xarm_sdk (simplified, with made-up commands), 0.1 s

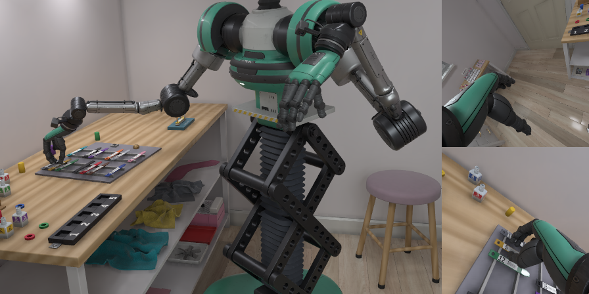R 525 -568 42, 2 -3 -100, 52 -85 4, 17, tips 15 31 124, 24 63 126, 6 63 126, -10 40 66, -22 39 59. L 322 404 333, 0 0 -100, -100 0 0, 96, tips 15 12 123, 21 -106 124, 4 -106 125, -13 -107 122, -28 -104 102. Base. Camera 1012 1027 576, -58 -75 -31, -79 62 -4
right.set_servo_cartesian([525.3, -568.1, 41.7, 177.9, 0.1, 31.5])
right.set_gripper_position(149)
right.move_thumb(15.0, 31.0, 124.3)
right.move_index(23.9, 63.0, 125.8)
right.move_middle(6.3, 62.7, 125.7)
right.move_ring(-9.9, 40.1, 65.8)
right.move_little(-21.6, 39.4, 59.4)
left.set_servo_cartesian([321.6, 404.1, 333.0, 179.9, -0.1, -90.1])
left.set_gripper_position(850)
left.move_thumb(15.0, 12.0, 123.1)
left.move_index(21.1, -105.7, 124.2)
left.move_middle(4.0, -106.2, 125.3)
left.move_ring(-12.6, -106.9, 121.5)
left.move_little(-28.2, -104.4, 102.2)
base.move(0.0, 0.0, 0.0)

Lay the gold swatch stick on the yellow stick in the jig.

right.set_servo_cartesian([525.5, -568.1, 30.7, 177.8, 0.1, 31.5])
right.set_gripper_position(148)
right.move_thumb(14.8, 30.7, 124.0)
right.move_index(23.9, 62.9, 125.8)
right.move_middle(6.3, 62.7, 125.2)
right.move_little(-21.4, 39.5, 59.5)
left.set_servo_cartesian([321.6, 404.1, 332.9, 179.9, -0.1, -90.1])
base.move(0.2, 0.0, 0.0)
